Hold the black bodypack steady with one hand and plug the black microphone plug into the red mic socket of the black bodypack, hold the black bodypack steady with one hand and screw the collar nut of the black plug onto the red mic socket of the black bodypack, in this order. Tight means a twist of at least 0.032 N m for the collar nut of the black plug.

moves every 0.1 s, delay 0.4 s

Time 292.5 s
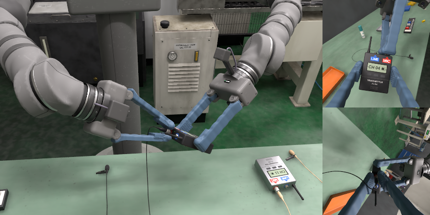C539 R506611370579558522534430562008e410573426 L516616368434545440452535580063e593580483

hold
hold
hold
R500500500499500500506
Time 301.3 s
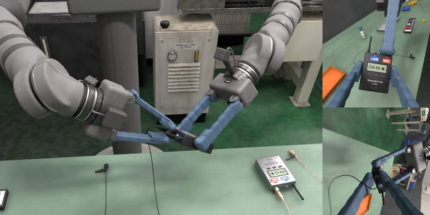C539 R506612370578558522543424549015e410572426 L516616368434546440452535580063e594580483

R500500500444459484500
R500500500444459484500
R501500500444459484500
R500500500444459484500
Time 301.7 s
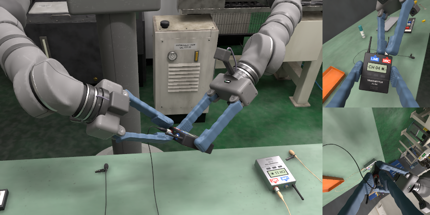C539 R506611370579558522496468595015e410573426 L516616368434546440452535580063e594580483

R500500500444459484500
R500500500444459484500
R500500500444459484500
R500500500445459484500
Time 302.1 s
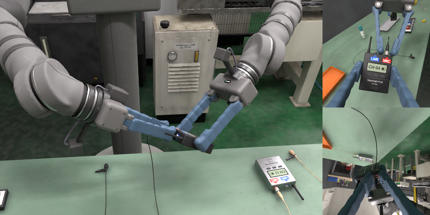C539 R506612370579558522452535580015e410573426 L516616368434545440452535580063e594580483

R500500500445459484500
R500500500445459484500
R500500500444459484500
R500500500444459484500
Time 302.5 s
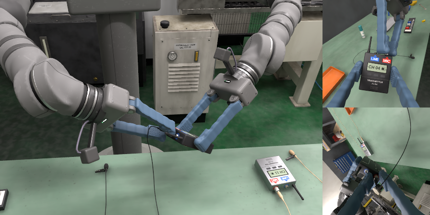C539 R506612370579558522439578513015e410573426 L516616368434545440452535580063e594580483

R500500500444459484500
R500500500445459484500
R500500500445459484500
R500500500445459484500
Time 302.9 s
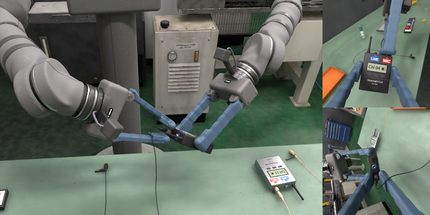C539 R506612370578558522466570438015e410573426 L516616368434545440452535580063e594580483

R500500500444459484500
R500500500444459484500
R500500500447461485500
R500500500463472489500
